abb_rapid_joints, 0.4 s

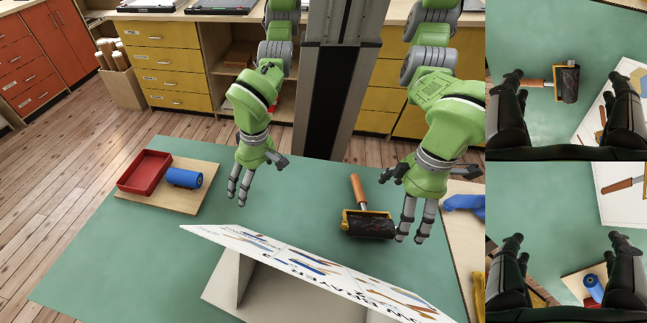R joints 1 -15 74 51 56 -143 86, 500 -208 104, 0 0 -100, 85 -52 0, 126, tips 18 -74 147, 18 74 147, -18 74 147, -18 -74 147. L joints -10 -3 65 49 123 144 -43, 530 119 111, 0 0 -100, 100 7 0, 126, tips 18 74 147, 18 -74 147, -18 -74 147, -18 74 147. Torso joints 695. Base. Camera 884 -123 603, -65 -20 -73, -21 97 -8
T_ROB_R: MoveAbsJ [1.4,-14.9,74.4,50.9,56.3,-143.1,86.3], vmax, fine, tool0;
T_ROB_R: g_MoveTo 126.1;
T_ROB_R: Set_thumb [18.4,-73.9,146.6];
T_ROB_R: Set_index [18.4,73.8,146.7];
T_ROB_R: Set_middle [-18.4,73.7,146.7];
T_ROB_R: Set_ring [-18.4,-73.8,146.7];
T_ROB_L: MoveAbsJ [-10.0,-3.1,65.4,48.9,122.7,144.2,-43.4], vmax, fine, tool0;
T_ROB_L: g_MoveTo 126.1;
T_ROB_L: Set_thumb [18.4,74.0,146.6];
T_ROB_L: Set_index [18.4,-74.0,146.6];
T_ROB_L: Set_middle [-18.4,-74.0,146.6];
T_ROB_L: Set_ring [-18.4,74.0,146.6];
Set_torso [694.5];
Set_base [0.0,0.0,0.0];

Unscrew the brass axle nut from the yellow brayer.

T_ROB_R: MoveAbsJ [1.4,-14.8,74.2,51.0,56.2,-143.0,86.2], vmax, fine, tool0;
T_ROB_R: g_MoveTo 125.0;
T_ROB_R: Set_thumb [18.4,-68.4,146.6];
T_ROB_R: Set_index [18.4,68.3,146.7];
T_ROB_R: Set_middle [-18.4,68.2,146.7];
T_ROB_R: Set_ring [-18.4,-68.3,146.7];
T_ROB_L: MoveAbsJ [-9.9,-3.0,63.6,49.9,123.9,142.6,-42.3], vmax, fine, tool0;
T_ROB_L: g_MoveTo 125.3;
T_ROB_L: Set_thumb [18.4,68.5,146.6];
T_ROB_L: Set_index [18.4,-68.5,146.6];
T_ROB_L: Set_middle [-18.4,-68.5,146.6];
T_ROB_L: Set_ring [-18.4,68.5,146.6];
